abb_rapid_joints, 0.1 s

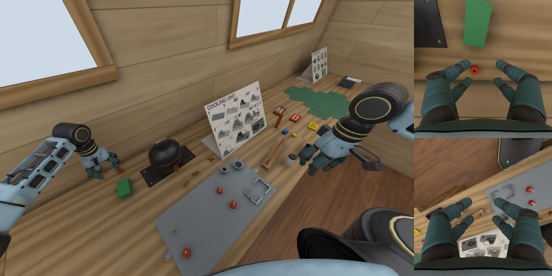R joints 76 118 -65 136 104 -94 -69, 265 -413 251, 0 0 -100, 1 100 0, 36, tips 19 -26 131, 19 27 131, -19 25 131, -19 -26 131. L joints 56 41 -51 76 61 -96 -41, 554 296 95, 1 1 -100, -42 91 0, 42, tips 19 29 131, 19 -29 131, -19 -29 131, -19 29 131. Torso joints 767. Base. Camera 131 -23 618, 67 -20 -72, -28 -96 0
T_ROB_R: MoveAbsJ [76.0,118.4,-64.6,136.2,104.1,-94.1,-69.5], vmax, fine, tool0;
T_ROB_R: g_MoveTo 36.5;
T_ROB_R: Set_thumb [18.8,-26.1,131.4];
T_ROB_R: Set_index [18.6,26.5,130.8];
T_ROB_R: Set_middle [-18.6,25.5,130.8];
T_ROB_R: Set_ring [-18.6,-25.6,130.8];
T_ROB_L: MoveAbsJ [55.5,40.8,-51.2,75.8,60.9,-96.1,-40.8], vmax, fine, tool0;
T_ROB_L: g_MoveTo 41.8;
T_ROB_L: Set_thumb [18.6,29.3,130.5];
T_ROB_L: Set_index [18.6,-28.7,131.0];
T_ROB_L: Set_middle [-18.6,-28.7,131.0];
T_ROB_L: Set_ring [-18.6,28.7,131.0];
Set_torso [766.9];
Set_base [0.0,0.0,0.0];

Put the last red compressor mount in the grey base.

T_ROB_R: MoveAbsJ [76.0,118.5,-64.6,136.2,104.2,-94.1,-69.6], vmax, fine, tool0;
T_ROB_R: Set_thumb [18.7,-26.1,131.4];
T_ROB_R: Set_index [18.6,26.2,130.8];
T_ROB_R: Set_middle [-18.6,25.6,130.7];
T_ROB_R: Set_ring [-18.6,-25.7,131.3];
T_ROB_L: MoveAbsJ [57.8,34.1,-53.1,65.1,57.7,-91.9,-44.0], vmax, fine, tool0;
T_ROB_L: g_MoveTo 42.3;
T_ROB_L: Set_thumb [18.6,29.0,130.4];
T_ROB_L: Set_index [18.6,-28.7,130.7];
T_ROB_L: Set_middle [-18.6,-28.7,130.7];
T_ROB_L: Set_ring [-18.6,28.8,130.6];
Set_base [-0.1,-0.2,0.0];
